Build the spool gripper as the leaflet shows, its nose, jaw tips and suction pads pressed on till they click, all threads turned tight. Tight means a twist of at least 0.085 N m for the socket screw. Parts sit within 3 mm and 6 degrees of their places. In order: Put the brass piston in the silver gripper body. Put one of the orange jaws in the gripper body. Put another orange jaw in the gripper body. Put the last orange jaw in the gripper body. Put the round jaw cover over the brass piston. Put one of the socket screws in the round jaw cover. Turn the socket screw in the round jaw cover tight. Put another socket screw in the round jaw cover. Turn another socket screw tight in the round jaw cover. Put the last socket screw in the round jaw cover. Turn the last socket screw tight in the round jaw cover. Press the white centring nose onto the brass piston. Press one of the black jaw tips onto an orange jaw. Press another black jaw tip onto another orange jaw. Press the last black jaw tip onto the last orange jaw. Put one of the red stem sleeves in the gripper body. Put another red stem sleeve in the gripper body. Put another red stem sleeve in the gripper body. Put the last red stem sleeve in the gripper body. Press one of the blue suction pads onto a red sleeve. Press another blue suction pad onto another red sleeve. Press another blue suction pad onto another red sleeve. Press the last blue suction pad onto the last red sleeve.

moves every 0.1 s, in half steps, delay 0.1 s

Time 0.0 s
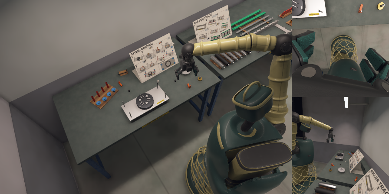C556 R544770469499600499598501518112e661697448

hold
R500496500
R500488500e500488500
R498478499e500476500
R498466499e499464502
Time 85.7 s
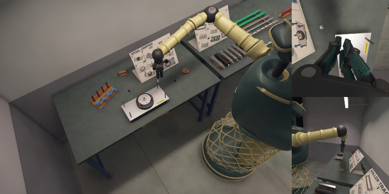C556 R495813502500600500521500402008e590727564

R456528401500480500500e434524435
R454528403500478503500e438524433
R455528406500480503500e440524429
R459526411499482502500e444524430
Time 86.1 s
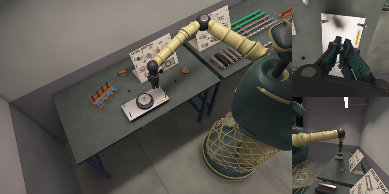C556 R485819481500600500536500407008e576733549

R467522429499488502500e458518442
R476514451499494502500e472514460
R488506476e487508481
Re496504495
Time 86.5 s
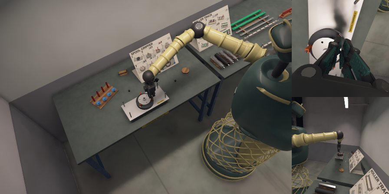C556 R478823467500600500543500410008e569736539

R502500501500500500500
hold
R498500499
R486502492
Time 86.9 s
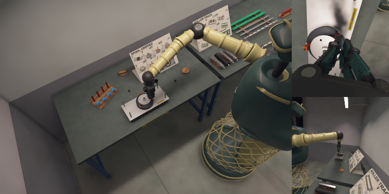C556 R478824467500600500543500410008e569736539

R473506486
R467518484
R472532484
R483538493e488528486
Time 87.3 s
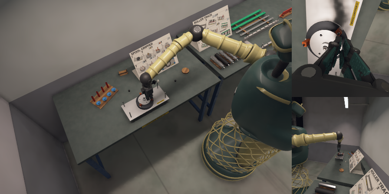C556 R473826464501600500543499410008e565740533

R494536498e494528498
R499528502
R500516500
R503508500
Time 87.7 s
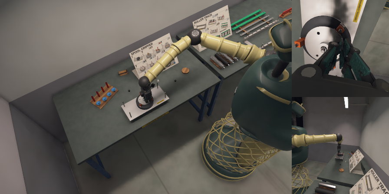C556 R471833464500600500543500410008e564744533

R503506502
R503504502
R503506502
hold
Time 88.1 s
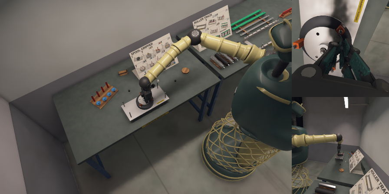C556 R471834464499600499543500410008e564744533

hold
R502508497501524498500
R502508494501552498500
R501508491500578500500
R500506490500596500500
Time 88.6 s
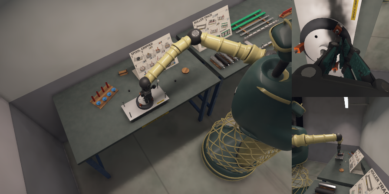C556 R471834463500600500519500402008e564741531

R498506489500604500500
R495506489500604500500e493480475
R494506491500606500500e492484474
R491506491500606500500e495484476
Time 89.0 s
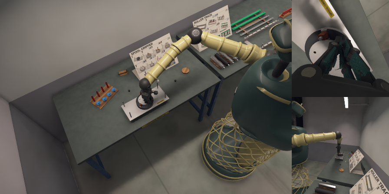C556 R471834461500600500446500416008e562735526

R490506493500610500500e493482473
R488506496500610500500e494480471
R487506498500610500500e493480468
R487506501500610503500e496480472
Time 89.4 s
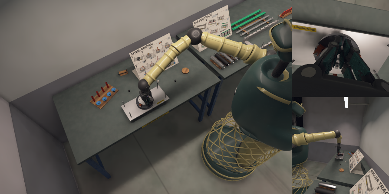C556 R469834459500600500402500481008e561731519

R488506503500610503500e498480476
R488506506499612502500e497478473
R489504509500612500500e497478470
R491504509502598501500e497480473
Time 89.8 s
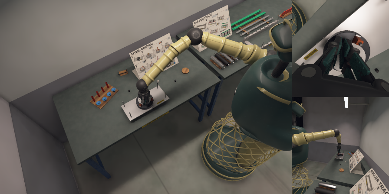C556 R466834460500600499420501560008e560726514

R494504508502576501510
R498504503502528501506
R501504498502476501500
R506500492500432500500e501512516
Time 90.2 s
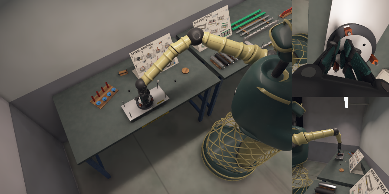C556 R465835461500600500450500587014e560724511

R510498490500402500500e500522524
R511498491500390500500e502524528
R513500492500390500500e502524528
R515500496501392498500e504532535
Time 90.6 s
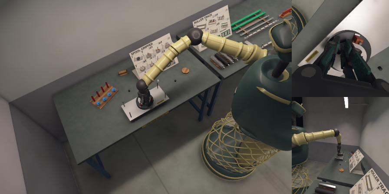C556 R467835459500600500405500530014e561729518

R514498501501392498500e505536538
R515502503500392500500e505528534
R513500507500392500500e507524532
R513500507500392500500
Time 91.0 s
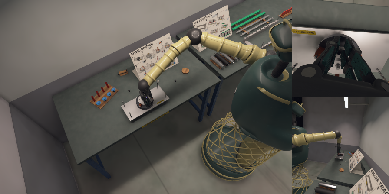C556 R470835459500600500413500451014e562736525

R509500509500394497500
R507500510500396497500e503522520
R503502512500398500500e505524524
R499502514500398500500e505530524
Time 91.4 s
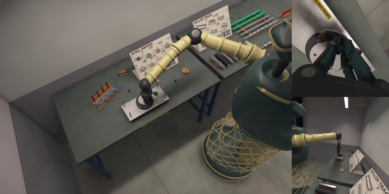C556 R472835461500600500474500403014e563740530

R499500512500406500500e503552527
R497502508500424500500e504548522
R497502508500454500486
R500500500500504500500
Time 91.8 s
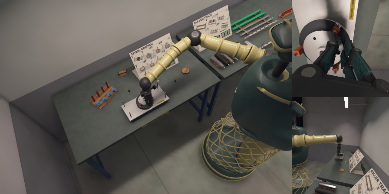C556 R471835464499600500536500407014e564748534

R501500491500550500500e496472485
R501498488500582500500e495436466
R499498487500600500500e493440463
R497498488500604500500e496462472
